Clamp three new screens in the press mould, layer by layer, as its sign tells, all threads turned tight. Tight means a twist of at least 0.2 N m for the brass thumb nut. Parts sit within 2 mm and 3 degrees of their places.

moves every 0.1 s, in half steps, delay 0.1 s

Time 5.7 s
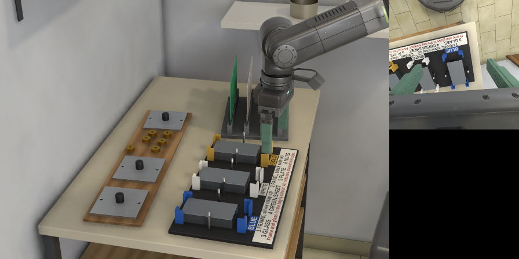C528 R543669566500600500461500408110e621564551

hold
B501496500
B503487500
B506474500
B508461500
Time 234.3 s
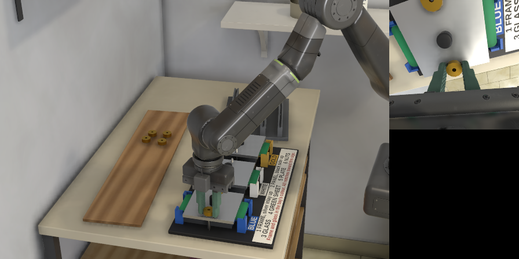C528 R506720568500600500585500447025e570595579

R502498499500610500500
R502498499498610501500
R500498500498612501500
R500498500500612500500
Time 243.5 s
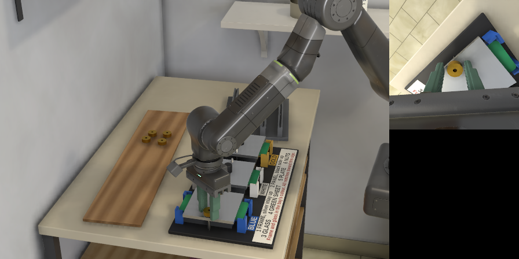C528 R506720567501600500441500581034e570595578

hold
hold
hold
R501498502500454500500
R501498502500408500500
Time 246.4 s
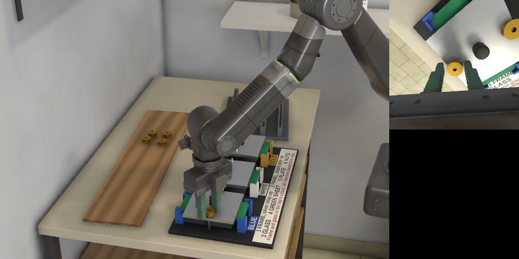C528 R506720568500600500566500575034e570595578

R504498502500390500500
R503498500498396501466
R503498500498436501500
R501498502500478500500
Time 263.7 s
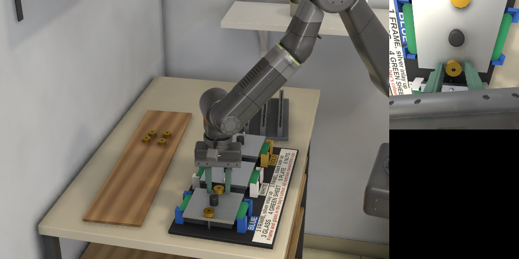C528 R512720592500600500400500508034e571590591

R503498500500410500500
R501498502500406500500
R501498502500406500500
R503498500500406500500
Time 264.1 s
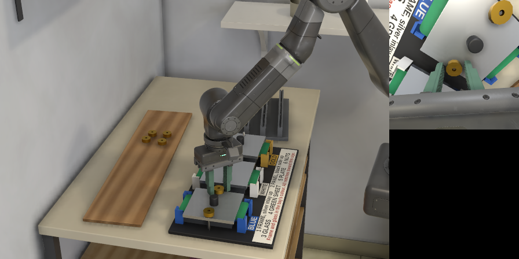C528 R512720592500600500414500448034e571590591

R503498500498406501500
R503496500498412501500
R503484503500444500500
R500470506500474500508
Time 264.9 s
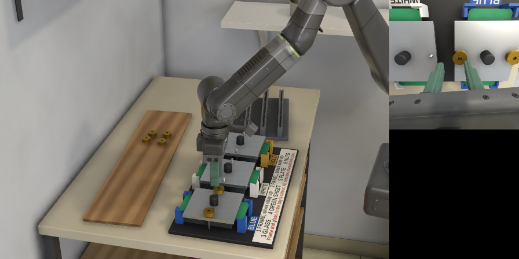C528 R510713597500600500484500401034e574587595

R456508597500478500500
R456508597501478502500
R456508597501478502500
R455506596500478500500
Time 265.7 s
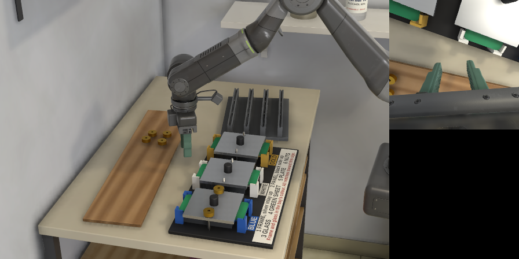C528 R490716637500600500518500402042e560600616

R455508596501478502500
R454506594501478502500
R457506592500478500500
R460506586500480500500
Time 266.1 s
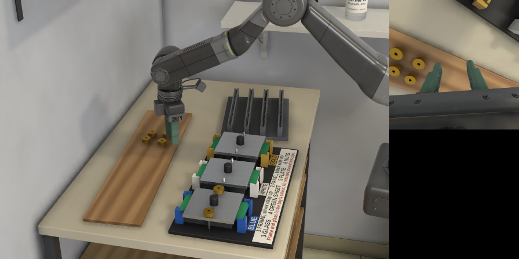C528 R480718659500600500535500406042e553611627

R470506567501486502500
R482504541501490502500
R493500519
hold
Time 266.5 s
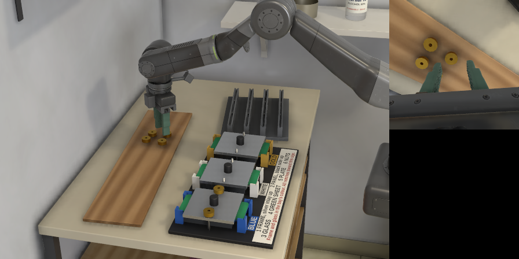C528 R473720673500600500545500411042e548621635

hold
hold
hold
hold
R502512499
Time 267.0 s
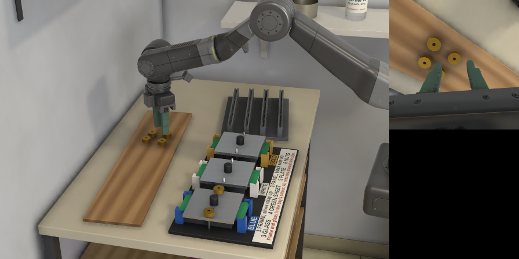C528 R473719674500600500546500411042e548622636

R500528497
R503542497
R503544497
R502534499
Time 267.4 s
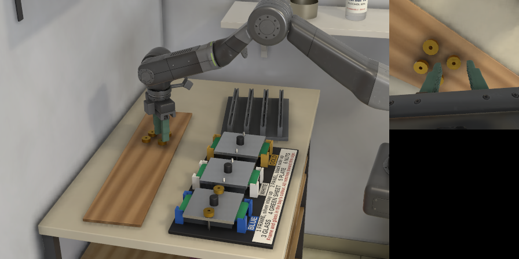C528 R473726674500600500546500411042e547624636

R500520500
R501506502
hold
hold
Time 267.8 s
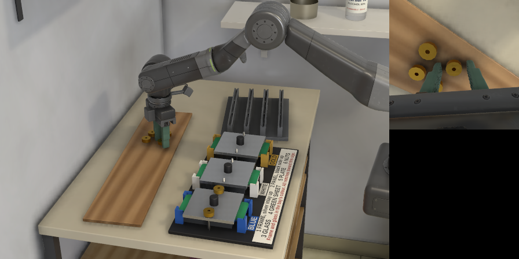C528 R473731674500600500546500411042e545627636

R502498499
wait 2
R502498499500500500460
R503498500500500500460
R503498500500500500460
R503498500500500500460
hold
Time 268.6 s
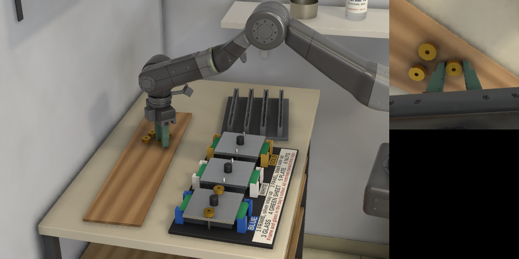C528 R473731674500600500546500411026e545627636

R500498500
R502492499
R503482497
R511468491500496500500
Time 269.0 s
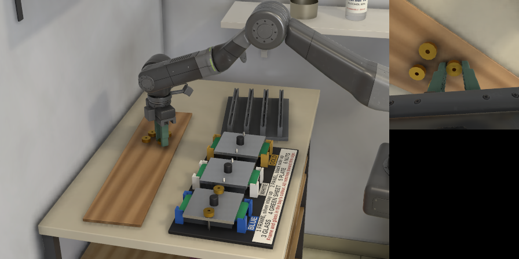C528 R473730674500600500546500411026e545627636

R523458481500490500500
R541458465500482500500
R560468450500472500500
R570478438500468500500
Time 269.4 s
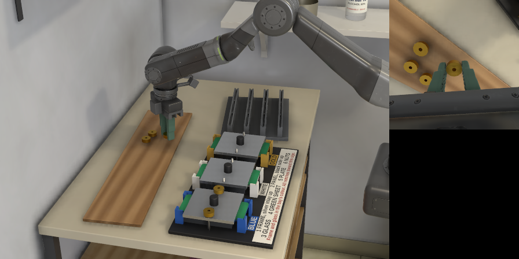C528 R479722668500600500555500416026e550618633

R574480435500468500500
R574482435500466500500
R575482437499466498500
R575482437499466498500
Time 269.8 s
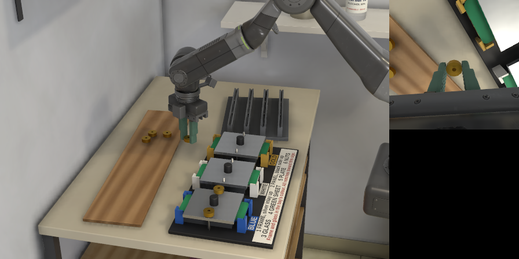C528 R495718654499600500574501433026e559602626

R574482435500466500500
R575482434500466500500
R575480434499466498500
R569486442499468498500
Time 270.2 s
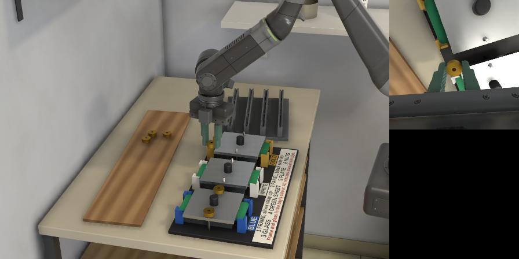C528 R511714640500600500589500454026e570590618

R560496450500470500500
R543506464500476500500
R523510481500486500500
R510510494499492498500
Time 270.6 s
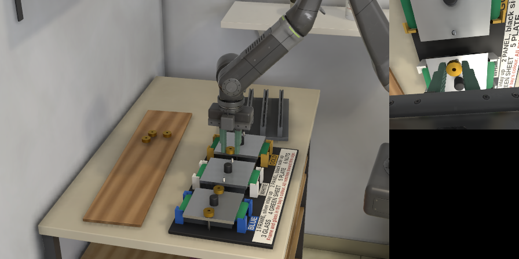C528 R522714630500600500596500473026e577584612

hold
R503500500
hold
hold
R501504502
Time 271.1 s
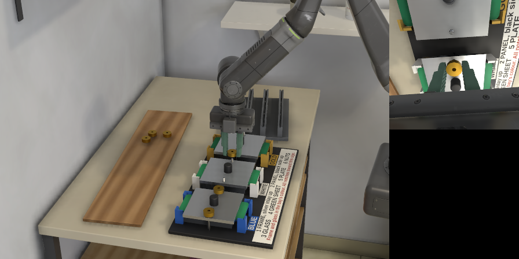C528 R523716629500600500597499476026e577584612

R503510500
R502512499
R502512499
R503510500
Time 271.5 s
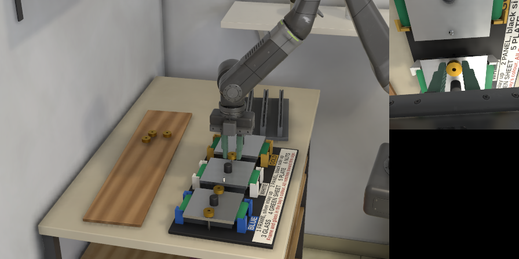C528 R523718629501600500597499476026e575585612

R501508502501508502500
R501504502501544502500
R503502500500580500500
R503502500500598500500
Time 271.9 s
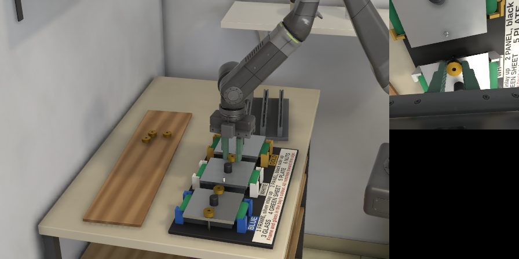C528 R523719629500600500589500455025e574586612

R503502500500604500500
R503502500500604500500
R503502500500604500500
R503502500500604500500
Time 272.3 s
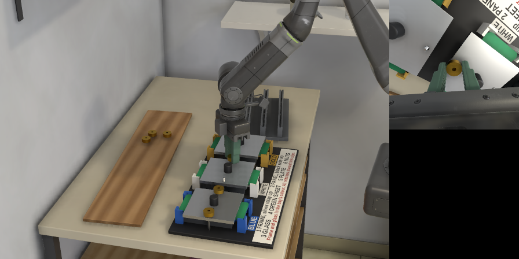C528 R523719629500600500533500406025e574586612

R503502500500604500500
R503502500500604500500
R503502500500604500500
R503502500500604500500
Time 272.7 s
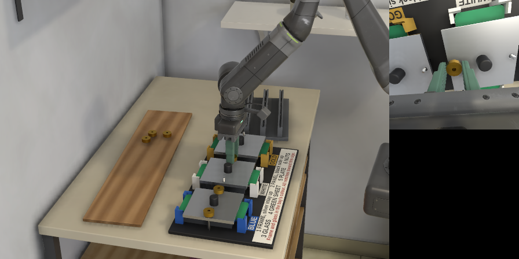C528 R523719629500600500457500410025e574586612

R503502500500604500500
R503502500500604500500
R503502500500604500500
R503502500500604500500
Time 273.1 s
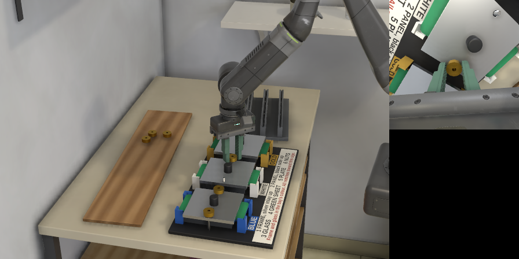C528 R523719629500600500406500465025e574586612

R503502500500604500500
R503502500500604500500
R503502500500604500500
R503502500500604500500
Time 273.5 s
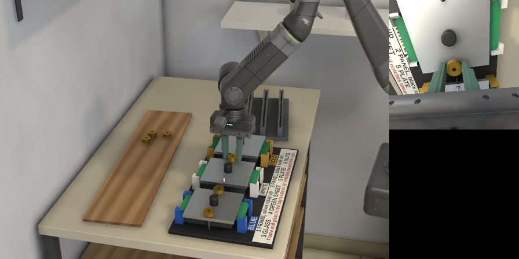C528 R523719629500600500409500541025e574586612

R503502500500604500500
R503502500500604500500
R503502500500596500510
R503502500500562500508
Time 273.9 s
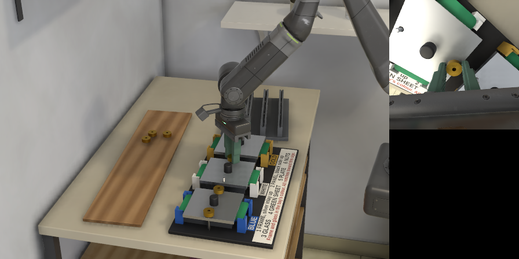C528 R523719629500600500463500593025e574586611

hold
hold
hold
hold
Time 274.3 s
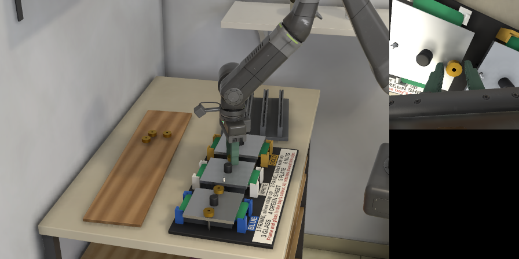C528 R523720629500600500480500598033e574586611

hold
R500498500
hold
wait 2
R503498500500456500500
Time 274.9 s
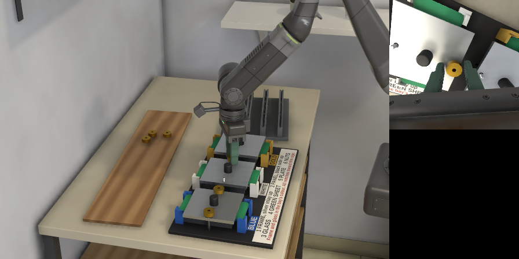C528 R522720629500600500480500598033e574586611

R503498500500408500500
R503498500500390500500
R503498500500390500500
R501498502500390500500
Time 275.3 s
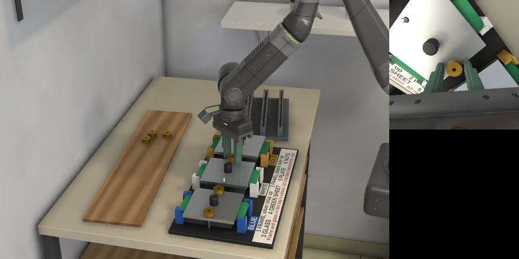C528 R523720629500600500432500574033e574586611

R500500500500390500500
R502500499500390500500
R503498500500390500500
R503498500500390500500
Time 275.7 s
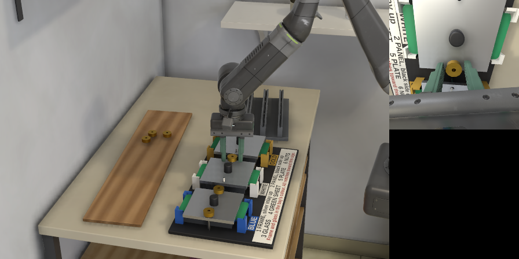C528 R522720629500600500400500500033e574586611

R503498500500390500500
R503498500500390500500
R501498502500390500500
R500500500500390500500
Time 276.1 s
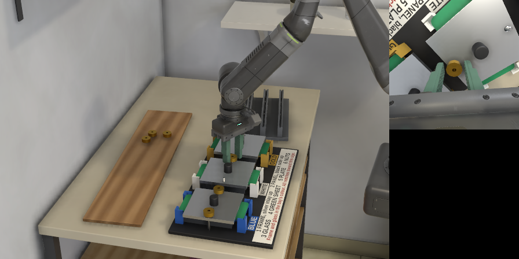C528 R523720629500600500433500426033e574586611

R502500499500390500500
R503498500500390500500
R503498500500390500500
R503498500500390500500
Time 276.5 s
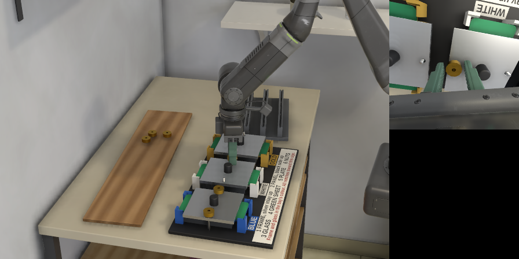C528 R523720629500600500510500400033e574586612

R503498500500390500500
R501498502500390500500
R501498502500390500500
R503500500500390500500
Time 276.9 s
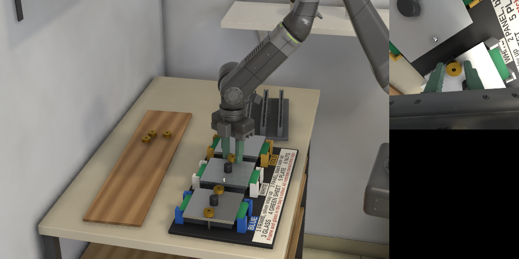C528 R523720629500600500580500440033e574586612

R503500500500390500500
R502498499500390500500
R502498499500390500500
R503498500498390501500
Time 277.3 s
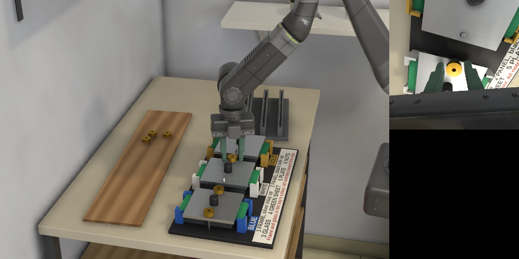C528 R523720629501600500598499519033e574586612

R501498502498390501500
R501498502501390502500
R503498500501398502466
R502498499500436500500
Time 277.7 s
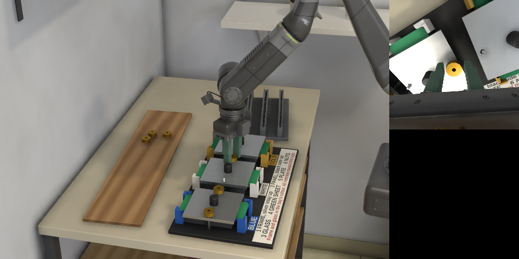C528 R523720630500600500552500585033e574586612

hold
hold
hold
hold
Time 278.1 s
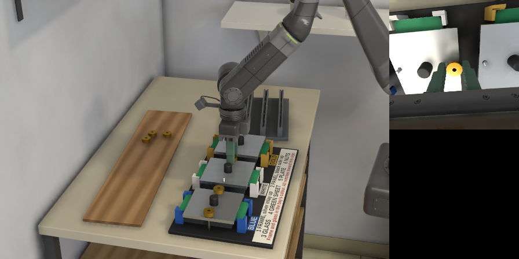C528 R522720629500600500526500597024e574586611

hold
hold
R503500500500546500500
R503500500500592500500
R503500500500608500500
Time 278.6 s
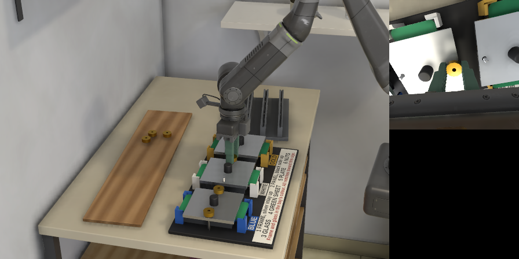C528 R522720629500600500548500588024e574586611

R503500500500610500500
R503500500500610500500
R503500500500610500500
R502500499500610500500
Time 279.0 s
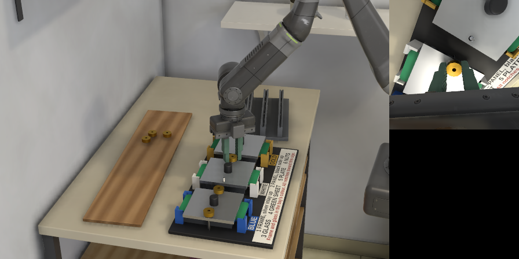C528 R523720630500600500597500524024e574586612

R502500499500610500500
R502500499500610500500
R502500499500610500500
R502500499500610500500
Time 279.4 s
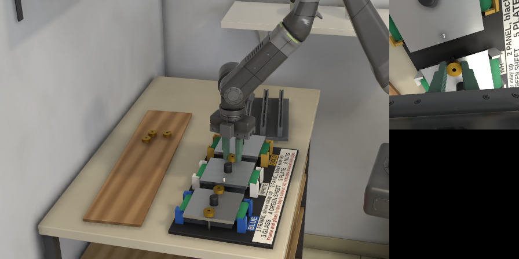C528 R523720630500600500583500444024e574586612

R502500499500610500500
R502500499500610500500
R500500500500610500500
R500500500500610500500
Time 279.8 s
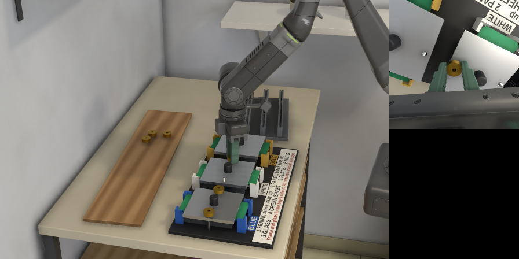C528 R523720629500600500515500401024e574586612

R500500500500610500500
R500500500500610500500
R501500502500610500500
R501500502500610500500
